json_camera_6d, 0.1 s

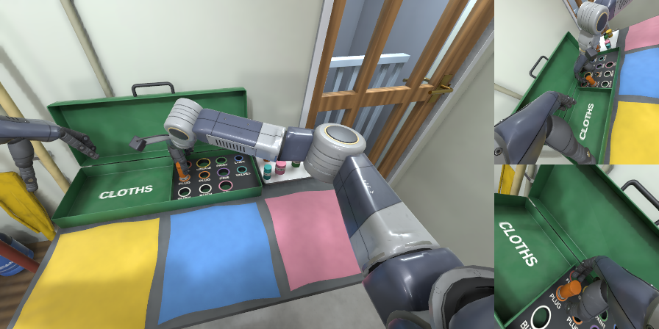R -200 2 625, 0 74 68, -53 -58 62, 46, tips 15 17 124, 24 78 125, 6 78 125, -10 40 65, -21 40 59. L -386 9 431, 0 74 67, -55 56 -62, 96, tips 15 12 123, 21 -106 124, 4 -106 125, -13 -107 122, -28 -104 102. Base. Head -12 42. Camera 499, 0 -74 -67
{"right": {"position": [-0.200, 0.002, 0.625], "rotation": [-0.849, 0.354, -0.391, -0.528, -0.575, 0.625], "gripper": 0.046, "thumb": [0.015, 0.017, 0.124], "index": [0.024, 0.078, 0.125], "middle": [0.006, 0.078, 0.125], "ring": [-0.010, 0.040, 0.065], "little": [-0.021, 0.040, 0.059]}, "left": {"position": [-0.386, 0.009, 0.431], "rotation": [0.837, 0.364, -0.409, -0.548, 0.561, -0.621], "gripper": 0.096, "thumb": [0.015, 0.012, 0.123], "index": [0.021, -0.106, 0.124], "middle": [0.004, -0.106, 0.125], "ring": [-0.013, -0.107, 0.122], "little": [-0.028, -0.104, 0.102]}, "base": [0.000, 0.000, 0.000], "head": [-0.208, 0.735]}

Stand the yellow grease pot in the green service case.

{"right": {"position": [-0.199, -0.013, 0.613], "rotation": [-0.849, 0.354, -0.391, -0.528, -0.576, 0.625], "gripper": 0.053, "thumb": [0.015, 0.013, 0.124], "index": [0.024, 0.081, 0.125], "middle": [0.006, 0.081, 0.125], "ring": [-0.010, 0.040, 0.066], "little": [-0.021, 0.039, 0.060]}, "left": {"position": [-0.386, 0.009, 0.431], "rotation": [0.837, 0.365, -0.408, -0.548, 0.561, -0.621], "gripper": 0.096, "thumb": [0.015, 0.012, 0.123], "index": [0.021, -0.106, 0.124], "middle": [0.004, -0.106, 0.125], "ring": [-0.013, -0.107, 0.122], "little": [-0.028, -0.104, 0.102]}, "base": [0.000, 0.000, 0.000], "head": [-0.209, 0.737]}
